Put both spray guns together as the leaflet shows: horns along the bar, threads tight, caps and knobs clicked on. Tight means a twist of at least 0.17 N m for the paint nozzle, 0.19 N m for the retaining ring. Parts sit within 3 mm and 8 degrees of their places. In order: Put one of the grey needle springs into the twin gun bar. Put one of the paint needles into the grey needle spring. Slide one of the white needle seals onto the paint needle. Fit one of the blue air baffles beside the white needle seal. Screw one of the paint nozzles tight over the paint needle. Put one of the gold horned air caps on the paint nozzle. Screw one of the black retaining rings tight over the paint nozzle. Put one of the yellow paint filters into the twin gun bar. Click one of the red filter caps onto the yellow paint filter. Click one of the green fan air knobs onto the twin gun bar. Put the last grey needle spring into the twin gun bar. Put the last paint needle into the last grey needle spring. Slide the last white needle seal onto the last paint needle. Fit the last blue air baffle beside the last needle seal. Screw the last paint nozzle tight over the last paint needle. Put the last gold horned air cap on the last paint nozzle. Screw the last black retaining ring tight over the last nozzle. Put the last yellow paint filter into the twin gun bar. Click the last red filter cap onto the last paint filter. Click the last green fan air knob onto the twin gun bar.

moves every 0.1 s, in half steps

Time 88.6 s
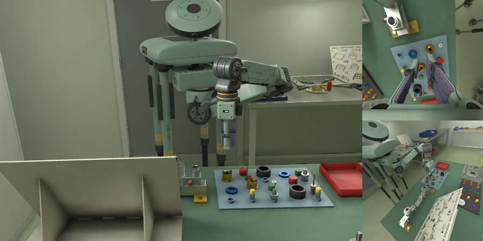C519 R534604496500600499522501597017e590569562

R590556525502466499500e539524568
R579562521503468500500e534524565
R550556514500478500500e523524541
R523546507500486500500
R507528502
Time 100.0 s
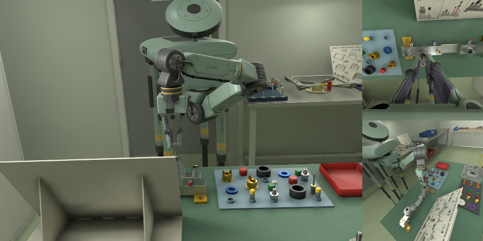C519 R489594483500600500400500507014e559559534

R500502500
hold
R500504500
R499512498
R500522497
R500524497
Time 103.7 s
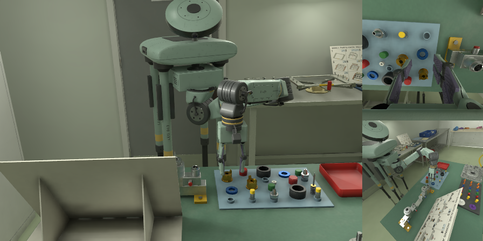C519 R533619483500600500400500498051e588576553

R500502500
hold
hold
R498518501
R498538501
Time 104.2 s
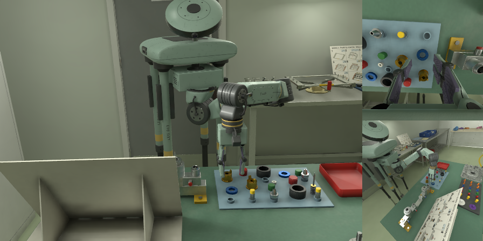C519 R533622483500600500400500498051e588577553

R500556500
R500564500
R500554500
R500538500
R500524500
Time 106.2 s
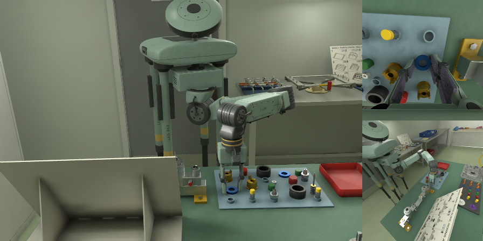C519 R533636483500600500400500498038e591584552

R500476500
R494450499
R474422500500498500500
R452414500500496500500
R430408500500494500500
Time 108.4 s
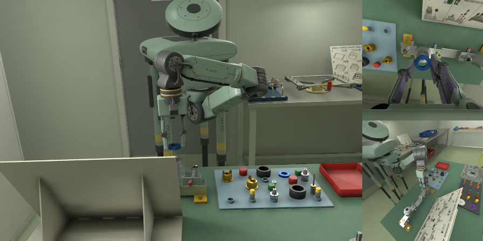C519 R489596483501600500400501490038e559562532

R502546499
R500546500
R501536502
R500520500
R500510500
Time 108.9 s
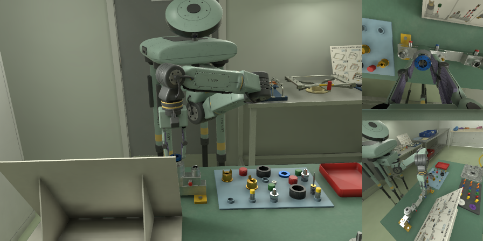C519 R489605483500600500400500490038e561566531

hold
hold
hold
R500500500500498500511
hold
hold
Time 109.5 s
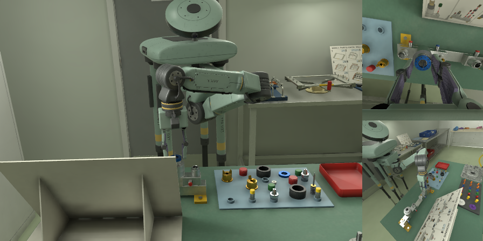C519 R489605483500600500401500489047e562566531

hold
hold
hold
R500486500
R500462500
R516444497498496501500
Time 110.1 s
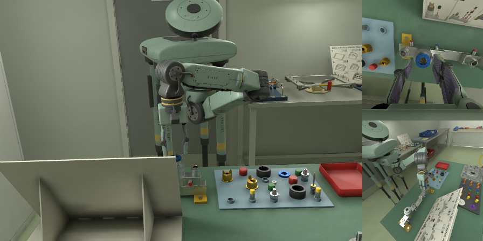C519 R489601483500600500401500489049e561565532

R544442491498488501500
R579456483500480500487
R601482478500474500500
R611506478500472500500
R612518477500472500500
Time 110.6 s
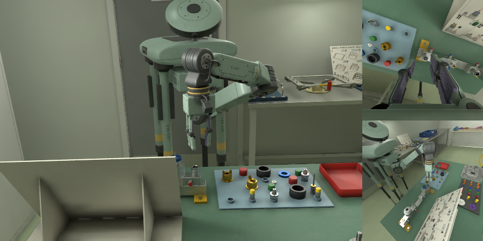C519 R511595478500600499405499470036e569563540

R614524475502472499500
R612528477502472499500e544524529
R612532477502472499500
R608536478500472500500
R608540478499472498500
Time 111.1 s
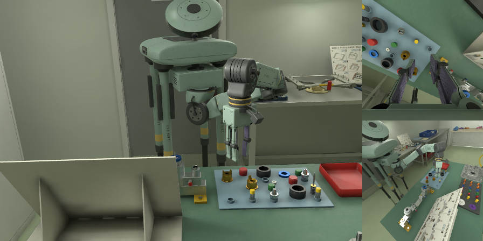C519 R540602472499600500415500447036e580568547

R606544479499472498500
R602552480499472498500
R595558480499472498500
R570558485500478500500
R539552491500486500500
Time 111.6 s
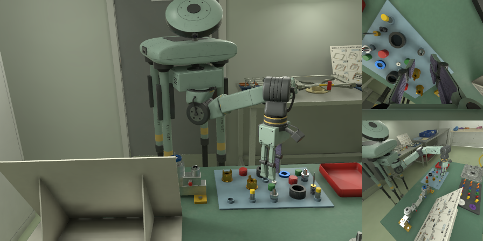C519 R562616467499600500429500429036e587575552

R513538497
R502518499499498498500
R500504500
hold
hold
hold
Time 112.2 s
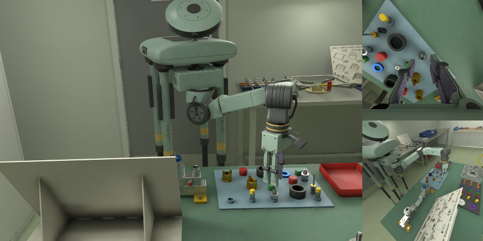C519 R563620467500600500430500428036e588577552

R500522500
R500544500
R503558500
R500552500
R500538500
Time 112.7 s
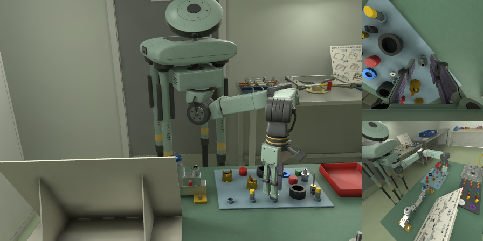C519 R563631467500600500430500428036e590582553

R500524500500500500484
R500512500
R500506500
hold
hold
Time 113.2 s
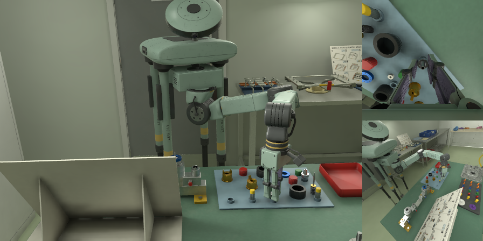C519 R563633467500600500430500428024e591583553

hold
R500500500500500500495
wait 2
R500476500
R493450501500498500500
R462430507500488500500
R427428515500478500500
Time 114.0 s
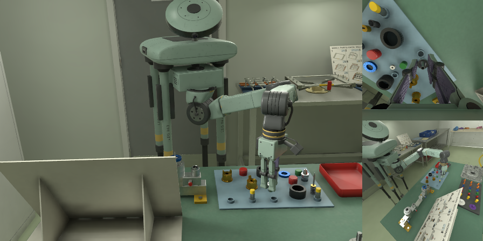C519 R559623468500600500434500424024e589579552

R407434518500474500500e476462486
R399436522500472500500
R401444521500474500500
R397444521501472502500
R397446521501472502500
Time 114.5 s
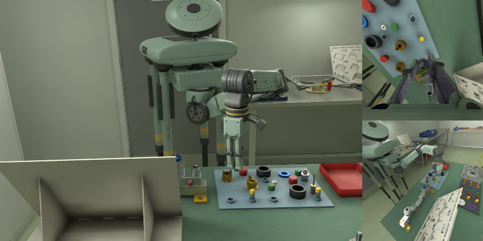C519 R533607474500600500455500411024e581568549

R398446523501472502500e456462477
R397448521500474500500e457482465
R395448520500474500500e452484462
R397452521501474502500e447486460
R395452523501472502500e442486460
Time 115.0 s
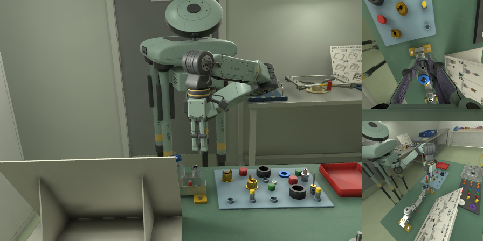C519 R506594480500600500478500403024e569561541

R395456523500474500500e438480465
R407468518500476500500
R434492514500484500500
R465512508501490502500
R488516502
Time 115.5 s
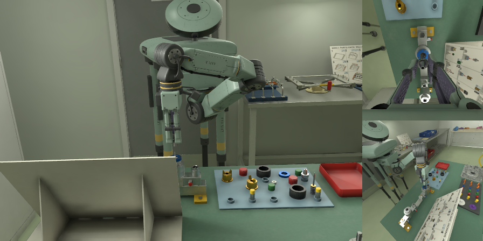C519 R489591483501600500493500400024e557557535

hold
R500500500
hold
R500502500
R500512500
R500522500
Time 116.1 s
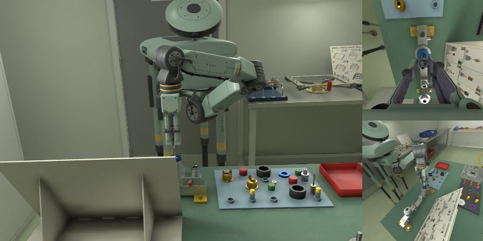C519 R489593483500600500493500400024e558558535

R500524500
R502522499
R500524500
R500532500
R500528500
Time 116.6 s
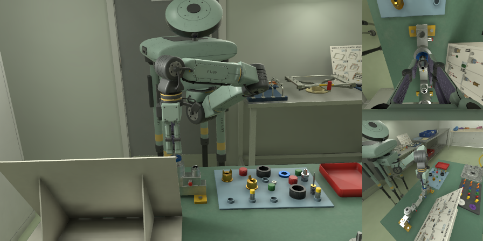C519 R489600483500600501493501400024e559560534

R501522502
R500514500
R500512500
R500508500
hold
hold
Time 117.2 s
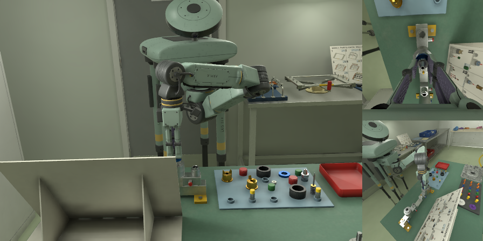C519 R489603483500600500493500400024e561561534

R500502500500528500490
R500502500500558500500
R500502500500586500500
R500502500500604500500e502542478
R500502500500616500500
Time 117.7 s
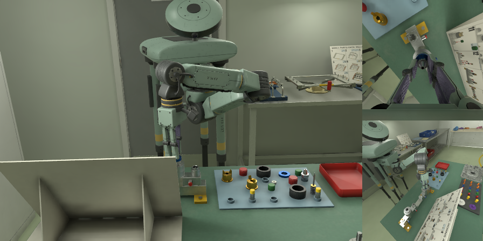C519 R489603483500600500443500418024e561567531

R500502500500618500500
R500502500500616500500
R500502500500616500500e501512494
R500502500500618500500e502502499
R500502500500616500500e503494503
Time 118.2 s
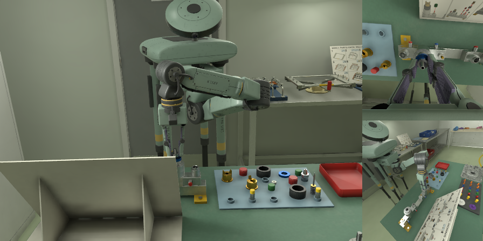C519 R489603483500600500400500507023e561573528

R500502500500618500500
R500502500500614500500e501500502
R500502500500614500500e500502500
R500502500500616500500e501492504
R500500500502618499500
